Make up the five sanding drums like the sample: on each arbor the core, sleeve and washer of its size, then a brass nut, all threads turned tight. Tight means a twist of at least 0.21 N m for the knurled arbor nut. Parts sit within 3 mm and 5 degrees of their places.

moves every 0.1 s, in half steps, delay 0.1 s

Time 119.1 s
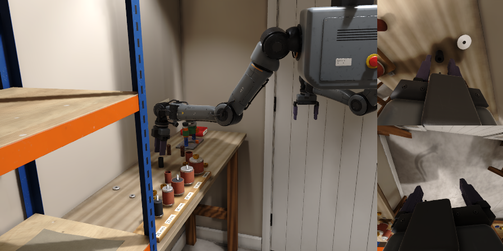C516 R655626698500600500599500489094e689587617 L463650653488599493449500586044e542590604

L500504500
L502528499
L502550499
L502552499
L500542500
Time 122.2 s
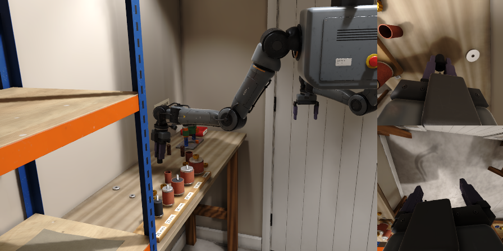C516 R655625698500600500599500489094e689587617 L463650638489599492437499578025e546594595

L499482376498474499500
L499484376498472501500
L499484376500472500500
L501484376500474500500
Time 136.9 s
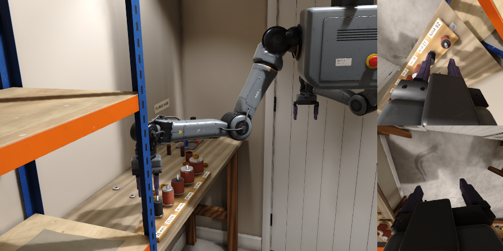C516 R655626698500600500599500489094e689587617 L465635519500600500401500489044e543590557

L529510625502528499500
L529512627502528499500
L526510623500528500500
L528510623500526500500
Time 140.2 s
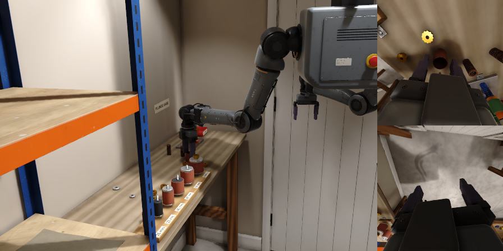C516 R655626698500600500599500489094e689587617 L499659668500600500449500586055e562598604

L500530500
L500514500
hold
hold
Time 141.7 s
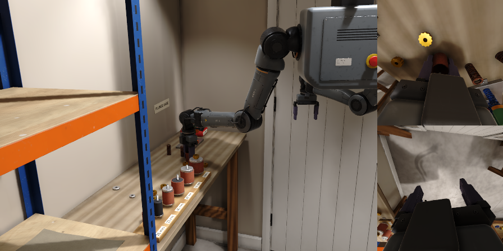C516 R655626698500600500599500489094e689587617 L499662668500600500449500586037e562598605

L495442483499486498500
L490458455499482498500
L484476424498480501500
L482484399498476501500
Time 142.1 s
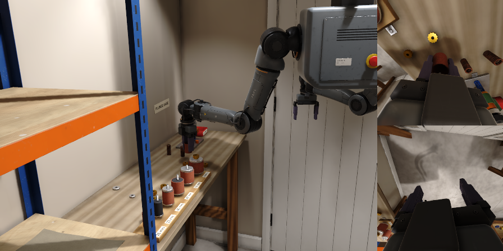C516 R655625698500600500599500489094e689587617 L497649661500600500440500580037e562600597

L479484388500474500500
L476482384500472500500e523512446
L476482384500472500500
L478482384498472499500
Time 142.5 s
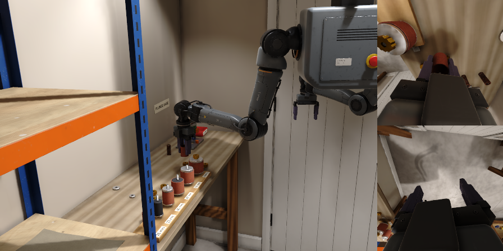C516 R655626698500600500599500489094e689587617 L493646639499600501427499568037e566602587

L476482384498472499500
L476482384500472500500
L478484384500472500500
L476484384498472501500
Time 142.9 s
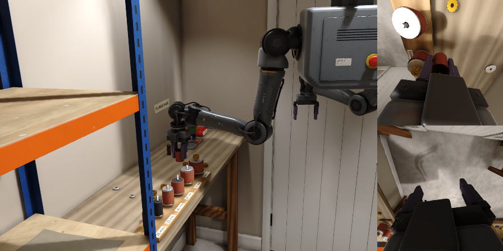C516 R655626698500600500599500489094e689587617 L488642613500600501414500551037e569603579

L476482384498472501500
L476480384500472500500
L476482384500474500500
L476482386498474501500
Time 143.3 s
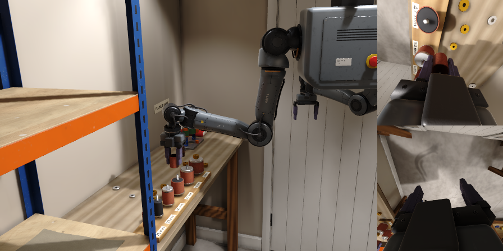C516 R655626698500600500599500489094e689587617 L482637584500600501404499528037e568602572

L476482386498472501500
L476482384498472501500
L477484382499472498500
L475486382500472500500
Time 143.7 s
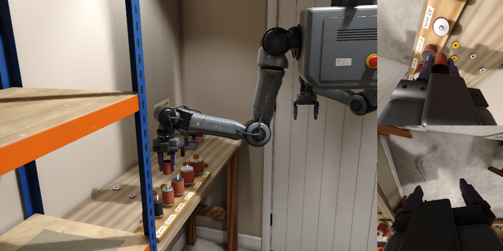C516 R655626698500600500599500489094e689587617 L477634561500600500401500510037e563600567

L476490386498472501500
L478496394498474501500
L482502408498478501500
L488518439498486501500
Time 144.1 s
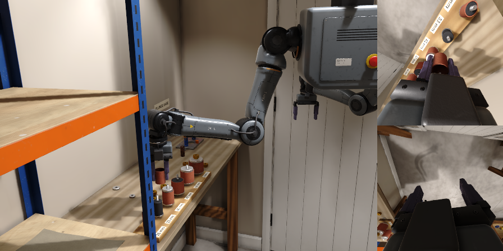C516 R655626698500600500599500489094e689587617 L472632536500600500401500489037e555596561

L494534469500494500500
L499546488
L499546498
L499528502498500501500
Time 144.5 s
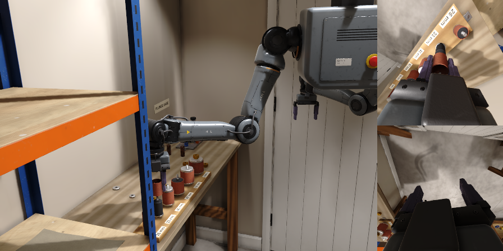C516 R655626698500600500599500489094e689587617 L470638527500600501402500482037e551595561

hold
L500500500
hold
L500502500
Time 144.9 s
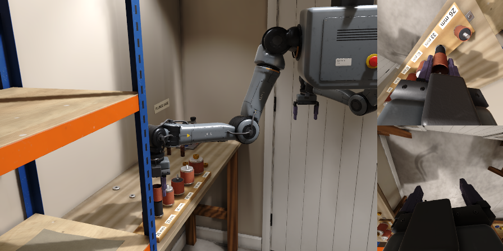C516 R655626698500600500599500489094e689587617 L470642527500600500402500482037e551595563

L500506500
L500512500
L500514500
L500512500
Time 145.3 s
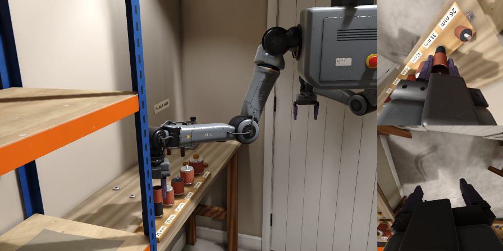C516 R655626698500600500599500489094e689587617 L470644527500600500402500482037e551595563

L500508500
hold
hold
L500526500
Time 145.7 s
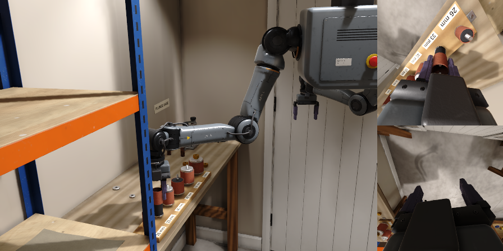C516 R655626698500600500599500489094e689587617 L470645527500600500402500482037e551595564

L500550500
L502552501
L500538500
L500520500
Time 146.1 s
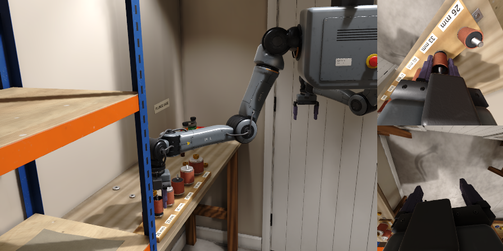C516 R655626698500600500599500489094e689587617 L470655527500600500402500482037e549596567

L500506500
hold
hold
L500500500500500500515
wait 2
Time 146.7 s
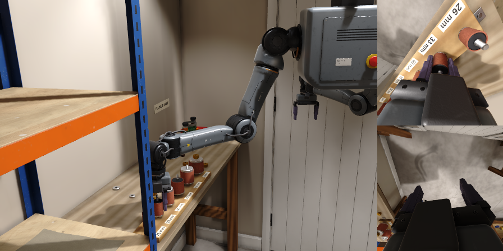C516 R655626698500600500599500489094e689587617 L470656527500600500402500482037e549596567

hold
hold
hold
L500494500
L500472500
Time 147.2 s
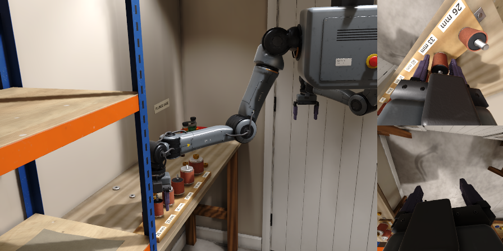C516 R655626698500600500599500489094e689587617 L470656527500600500402500482052e549596567

L498448501
L495438505500506500500
L490442515500512500497
L474458542500516500500
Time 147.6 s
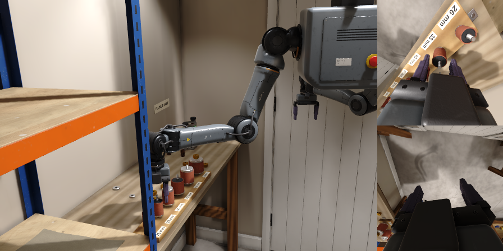C516 R655626698500600500599500489094e689587617 L470646527500600500401500484052e550596564

L457474571502520499500
L443480591502524499500
L437478599500526500497
L436478602500524500500
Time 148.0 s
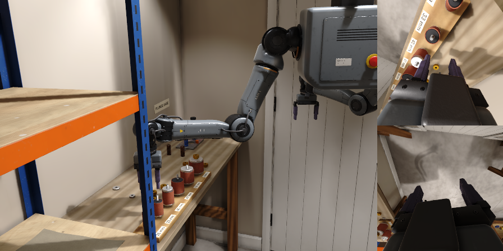C516 R655626698500600500599500489094e689587617 L461639542500600500400500499049e546594566

L436478602500524500500
L435478600500526500500
L438478595502524501500
L453482574502518501500
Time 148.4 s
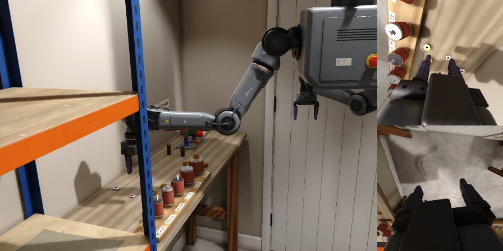C516 R655626698500600500599500489094e689587617 L447634564500600499402501519045e535588574

L470488551500512500497
L486496524500506500500
hold
hold
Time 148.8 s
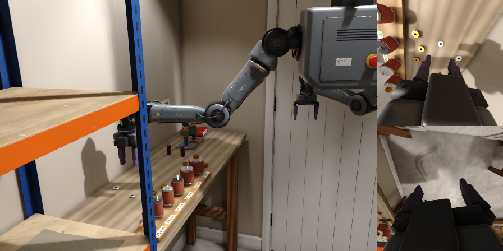C516 R655626698500600500599500489094e689587617 L439631576500600500404500528045e528584579

hold
L500500500
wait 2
R500504500 L500504500
R500516500e500516500 L500516500e504518499
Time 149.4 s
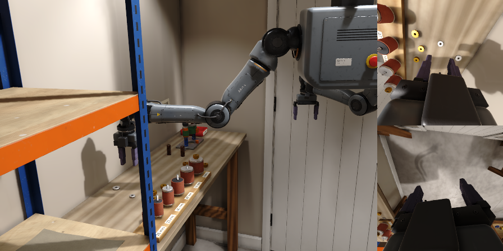C516 R655626698500600500599500489094e689587617 L439631576500600500404500528042e528584579

R500532500e500534500 L500532500e504536499
R501546498e500542500 L502546499e502544501
R500550500e499542498 L500548500e501540502
R500546500e499540498 L500546500e501540502
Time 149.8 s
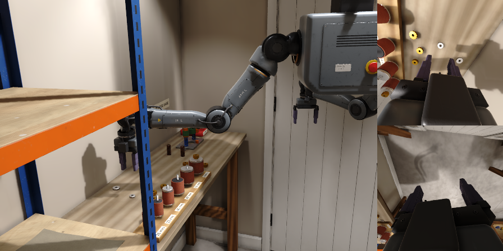C516 R655632698500600500599500489094e689593617 L439638576500600500404500528042e529590579

R500540500e500540500 L500540500e500538500
R500538500e500540500 L500538500e500540500
R500532500e501540502 L498532501e499540498
R500518500e501530504 L500518500e499530498
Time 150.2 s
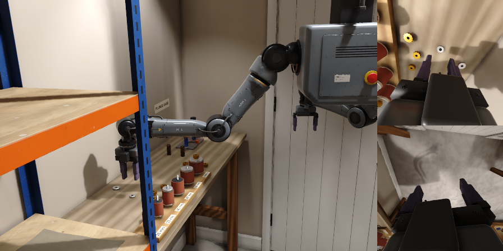C516 R655643698500600500599500489094e689604616 L439649576500600500404500528042e529601579

hold
hold
hold
hold
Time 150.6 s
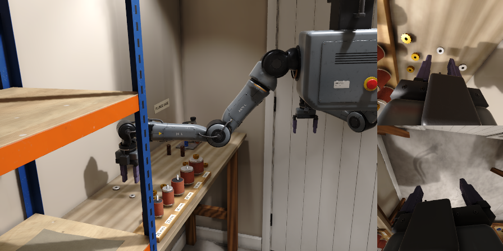C516 R655644698500600500599500489094e689606617 L439650576500600500404500528042e528603579

L500504500
L500522500
L500544500
L502560499
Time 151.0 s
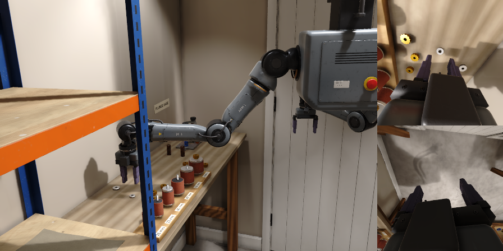C516 R655644698500600500599500489094e689605617 L439652576500600500404500528042e528603580

L500566500
L500554500
L500534500
L500516500
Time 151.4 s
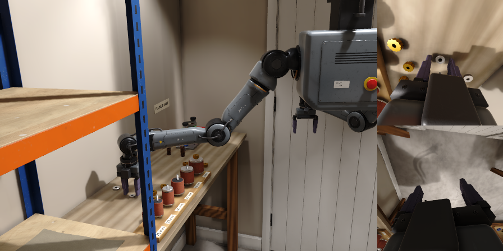C516 R655644698500600500599500489094e689605617 L439665576500600500404500528042e528603582

hold
hold
L500500500500500500472
hold
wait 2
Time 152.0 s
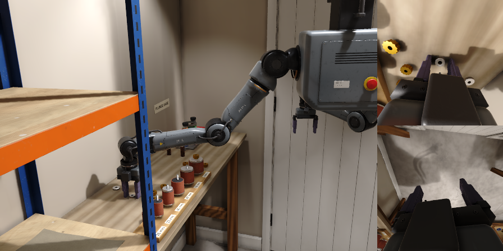C516 R655644698500600500599500489094e689605617 L439667576500600500404500528041e528603582

hold
hold
hold
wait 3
L500476500
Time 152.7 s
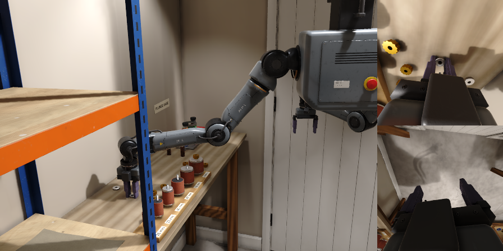C516 R655644698500600500599500489094e689605617 L439667576500600500404500528024e528603582

L501454498500496500500
L504454484500492500500
L512464466500490500500
L522468434500484500500
